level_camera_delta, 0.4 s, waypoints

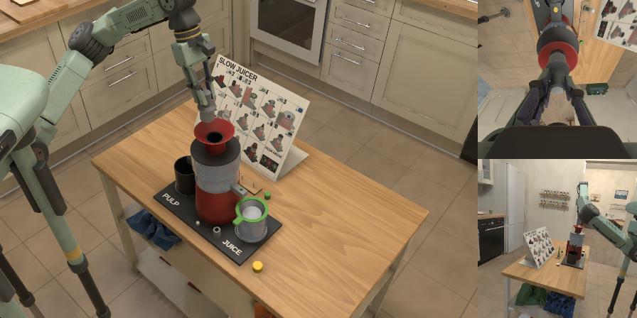R -89 661 921, 22 94 -25, 74 0 67, 25. Base. Camera 1100, 0 70 72, 100 1 0

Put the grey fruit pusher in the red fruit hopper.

R519521481499489499494 B500500500
